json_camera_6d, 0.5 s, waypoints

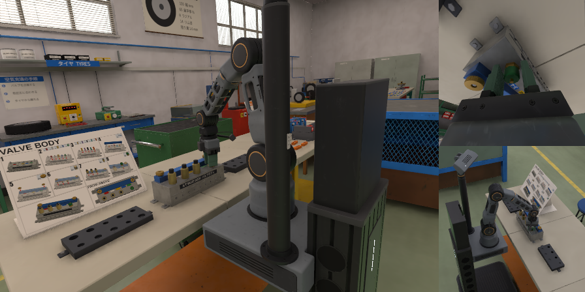R -35 67 1037, 7 97 25, 40 20 -89, 34. Base. Camera 1262, -7 -97 -24
{"arm": {"position": [-0.035, 0.067, 1.037], "rotation": [0.915, -0.163, 0.369, 0.397, 0.204, -0.895], "gripper": 0.034}, "base": [0.000, 0.000, 0.000]}

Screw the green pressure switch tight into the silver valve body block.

{"arm": {"position": [-0.035, 0.067, 1.036], "rotation": [0.058, -0.256, 0.965, 0.996, -0.050, -0.074], "gripper": 0.034}, "base": [0.000, 0.000, 0.000]}
